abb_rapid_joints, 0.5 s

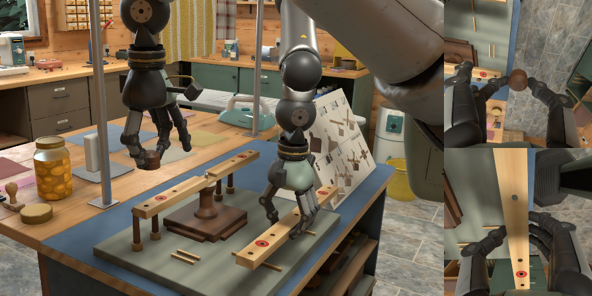R joints 110 8 -113 128 -63 3 36, 335 -9 114, 1 0 -100, -99 14 -1, 30, tips 0 -25 144, 23 23 147, 0 23 146, -23 23 146. L joints 134 31 -125 103 -72 34 61, 526 195 298, 0 -1 -100, 9 100 -1, 27, tips 0 24 145, 23 -79 145, 0 -21 146, -23 -79 145. Torso joints 809. Base. Camera 126 819 548, 38 -87 -31, -92 -40 2
T_ROB_R: MoveAbsJ [110.1,7.6,-112.6,128.1,-62.6,3.1,35.6], vmax, fine, tool0;
T_ROB_R: g_MoveTo 30.3;
T_ROB_R: Set_thumb [0.0,-25.1,144.2];
T_ROB_R: Set_index [23.0,23.1,146.6];
T_ROB_R: Set_middle [0.0,22.9,146.4];
T_ROB_R: Set_ring [-23.0,22.8,146.4];
T_ROB_L: MoveAbsJ [134.4,31.2,-124.7,103.4,-72.3,33.6,61.2], vmax, fine, tool0;
T_ROB_L: g_MoveTo 27.4;
T_ROB_L: Set_thumb [0.0,23.7,144.7];
T_ROB_L: Set_index [23.0,-79.5,145.0];
T_ROB_L: Set_middle [0.0,-21.4,146.2];
T_ROB_L: Set_ring [-23.0,-79.5,145.0];
Set_torso [809.1];
Set_base [0.0,0.0,0.0];

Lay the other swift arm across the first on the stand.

T_ROB_R: MoveAbsJ [120.6,13.5,-107.5,128.1,-64.3,16.8,8.9], vmax, fine, tool0;
T_ROB_R: g_MoveTo 15.4;
T_ROB_R: Set_thumb [0.0,-2.7,135.3];
T_ROB_R: Set_index [23.0,11.1,143.1];
T_ROB_R: Set_middle [0.0,10.8,142.6];
T_ROB_R: Set_ring [-23.0,10.4,142.4];
T_ROB_L: MoveAbsJ [134.3,31.0,-124.7,103.2,-72.3,33.7,61.0], vmax, fine, tool0;
T_ROB_L: g_MoveTo 13.0;
T_ROB_L: Set_thumb [0.0,8.3,139.1];
T_ROB_L: Set_index [23.0,-79.4,145.1];
T_ROB_L: Set_middle [0.0,1.8,137.3];
T_ROB_L: Set_ring [-23.0,-79.4,145.1];
Set_base [0.1,0.0,0.0];
